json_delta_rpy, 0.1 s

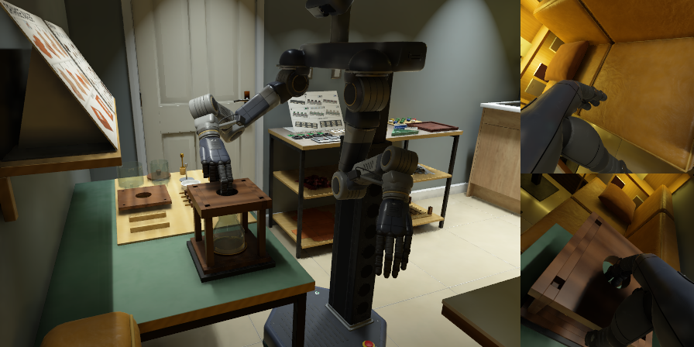R 497 134 187, 1 2 -100, 7 100 2, 74, tips 15 1 125, 23 91 126, 6 91 126, -10 40 60, -22 40 54. L 223 482 86, 0 0 -100, -70 -72 0, 96, tips 15 12 123, 21 -106 124, 4 -106 125, -13 -107 122, -28 -104 102. Base. Camera 810 1046 547, -41 -86 -32, -90 43 0

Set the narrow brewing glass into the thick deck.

{"right": {"position": {"x": 0.4, "y": -0.2, "z": 7.8}, "grip": 0.77, "little": {"little_x": 0.1, "little_y": 0.5, "little_z": 1.7}}}
